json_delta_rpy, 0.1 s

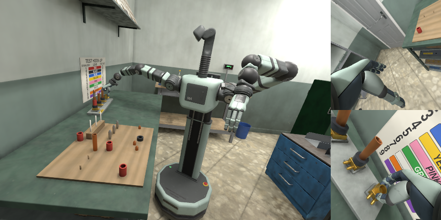R 193 -821 64, 1 -4 -100, 72 -69 3, 19, tips 13 22 105, 20 54 106, 6 54 105, -9 36 47. L 504 266 242, 0 0 -100, -100 0 0, 81, tips 13 10 103, 18 -89 104, 3 -89 105, -11 -90 102. Base. Camera 1087 291 455, -83 -44 -34, -50 86 11

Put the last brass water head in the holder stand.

{"right": {"position": {"x": 0.4, "y": -0.6, "z": -0.4}, "rotation": {"roll": 0.4, "pitch": -0.1, "yaw": 0.0}, "grip": 0.04}}
